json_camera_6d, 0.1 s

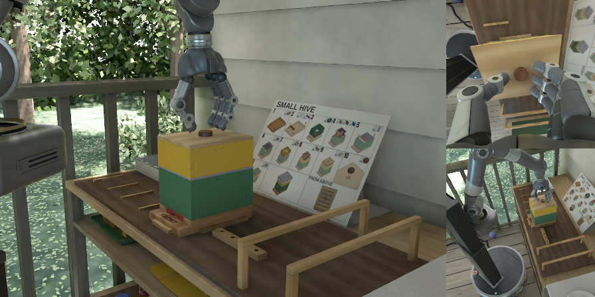R -45 -67 1109, 5 96 27, 89 -17 43, 45, tips 0 -35 176, 30 32 178, 0 34 178, -30 33 178. Base. Camera 445, 0 -97 -23
{"arm": {"position": [-0.045, -0.067, 1.109], "rotation": [-0.456, -0.218, 0.863, 0.888, -0.166, 0.428], "gripper": 0.045, "thumb": [0.000, -0.035, 0.176], "index": [0.030, 0.032, 0.178], "middle": [0.000, 0.034, 0.178], "ring": [-0.030, 0.033, 0.178]}, "base": [0.000, 0.000, 0.000]}

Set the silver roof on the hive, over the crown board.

{"arm": {"position": [-0.046, -0.080, 1.107], "rotation": [-0.457, -0.217, 0.863, 0.888, -0.166, 0.428], "gripper": 0.067, "thumb": [0.000, -0.049, 0.176], "index": [0.030, 0.046, 0.178], "middle": [0.000, 0.047, 0.178], "ring": [-0.030, 0.047, 0.178]}, "base": [0.000, 0.000, 0.000]}
